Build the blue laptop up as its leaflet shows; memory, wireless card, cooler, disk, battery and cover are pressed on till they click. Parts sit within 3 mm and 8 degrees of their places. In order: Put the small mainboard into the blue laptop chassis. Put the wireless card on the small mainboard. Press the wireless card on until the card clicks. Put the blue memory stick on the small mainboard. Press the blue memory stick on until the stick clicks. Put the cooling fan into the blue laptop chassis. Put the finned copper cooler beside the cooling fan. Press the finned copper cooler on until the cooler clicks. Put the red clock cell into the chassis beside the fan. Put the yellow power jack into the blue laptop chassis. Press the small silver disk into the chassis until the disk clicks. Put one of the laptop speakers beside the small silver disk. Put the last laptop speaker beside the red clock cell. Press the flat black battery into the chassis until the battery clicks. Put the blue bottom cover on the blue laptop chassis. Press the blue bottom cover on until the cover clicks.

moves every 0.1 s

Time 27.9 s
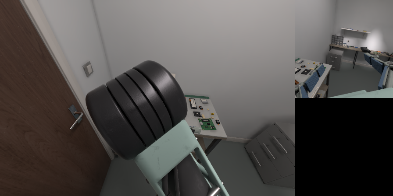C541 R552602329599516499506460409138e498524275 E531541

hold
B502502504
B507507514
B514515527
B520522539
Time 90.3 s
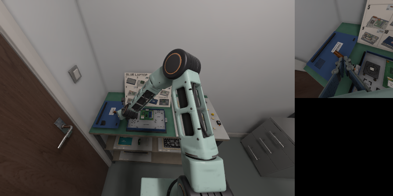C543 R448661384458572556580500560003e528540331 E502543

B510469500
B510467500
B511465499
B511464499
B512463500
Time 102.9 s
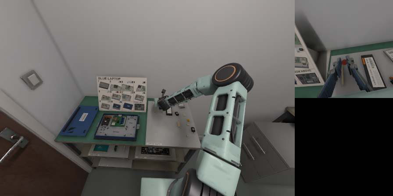C543 R521662416493565575599499511019e572551329 E502543

R461496460499485500500e507494493
R459499461499484500500
R457500464499483501500
R456501467499483501500e509512501
R453501468500481501500e518523502
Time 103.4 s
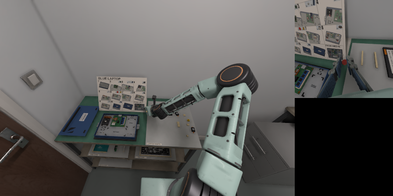C543 R497662396470567569592499540019e575551328 E502543

R453500471500481501500e518529503
R453500475500481500500e513529505
R452500478500481500500e509528507
R452500480500481501500e502527509
R452500482499480501500e496524510
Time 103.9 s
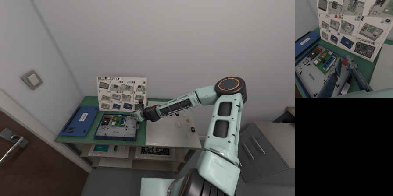C543 R471662383448566554572499570019e580566331 E502543

R453500484499480500500e487512511
R453500484500481500500e479506513
R453500484500481500500e473497513
R453500484500481500500
R454500485500481500500
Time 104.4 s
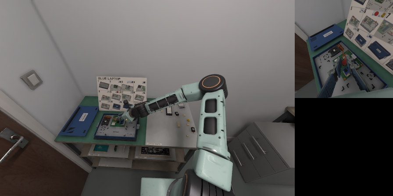C543 R446662374433567532542499591019e567567338 E502543

R455501483500481500500
R454501482499481500500
R455505480500482500500
R457509479500482500500
R468517483500487500500
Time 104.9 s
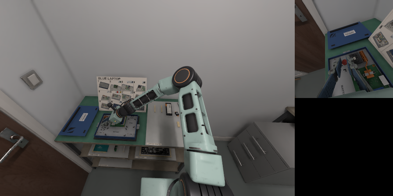C543 R421665364426567506508500600019e540560342 E502543

R482521490500493500500
R493514495500497500500
hold
hold
hold
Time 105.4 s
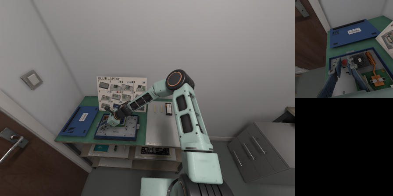C543 R418669362426567503504500600019e534565343 E502543

R501506500
R500510500501500501500
R500510500
R501508500
R500507500
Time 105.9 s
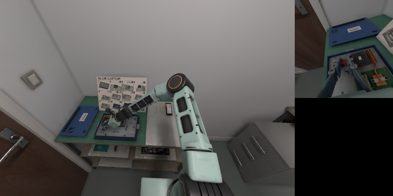C543 R418674362425566504504499600019e536570345 E502543

R500506500
hold
hold
R500501500500500500511
R500500500
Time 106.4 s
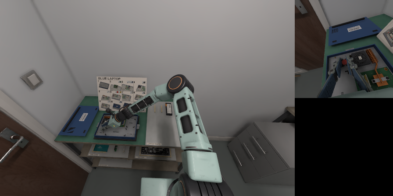C543 R418675362425566504504499600022e536571345 E502543

hold
R500500500
hold
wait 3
R500493500
R502484501
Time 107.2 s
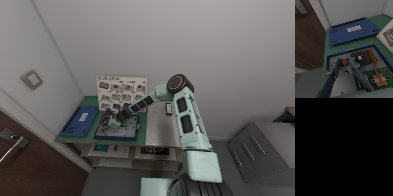C543 R418674362425566504504499600031e536570345 E502543

R512475501
R524471502499501499500
R537475504499502499500
R547486505500502500495
R551495506500501500500
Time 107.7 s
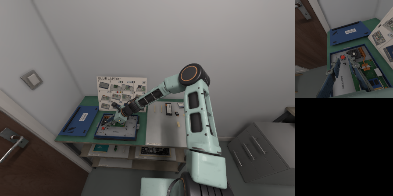C543 R433662363426567506507499600030e548556340 E502543

R554498506499501500500
R553500505499501499500e533486485
R553501506500501499500e528486484
R551500506500502500500e526487484
R554500506e527487482
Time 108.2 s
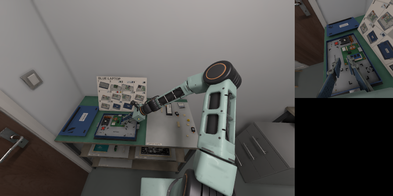C543 R463661367426567508510499599026e567550331 E502543

R552500505499501499500e523489483
R552501506499502499500e521490483
R552501506
R553500506500501499500e511488484
R552500506500502499500e509488485
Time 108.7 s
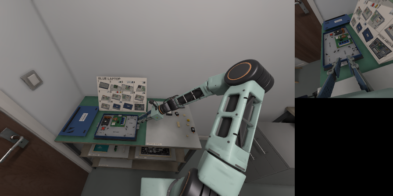C543 R491661370427568510513499599026e578545322 E502543

R552500506e511492486
R552501506499502499500e513496488
R552501506
R552500505500501499500e507497492
R554501506500502499500e504497494
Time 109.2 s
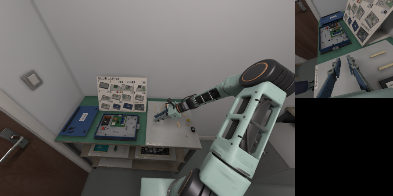C543 R517661373428569512516500599026e584542315 E502543

R552500507
R551500506499502500500
R553501506499502499500
R553501506500502499500e506506500
R553500506500502499500e505507501
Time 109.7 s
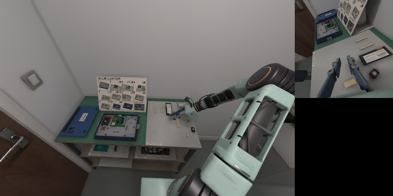C543 R550661377430570514520500598026e589544313 E502543

R551500506500502499500
R552501506500502499500e509514502
R554503506e507517505
R552506506500502499500
R548511505
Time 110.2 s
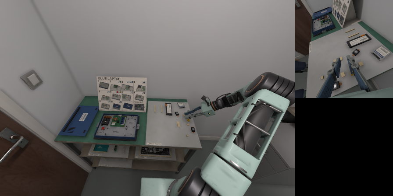C543 R578662380431570516523500597026e593552314 E502543

R536517503500502500500e510527506
R519521502e503523510
R507515502
R502505501500500499500
hold
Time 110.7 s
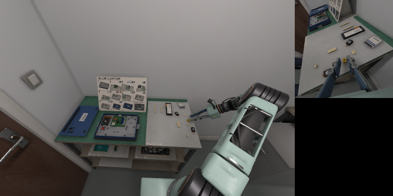C543 R589670381431570517524500597026e596562317 E502543

hold
hold
hold
R496505501
R493511501501501500500
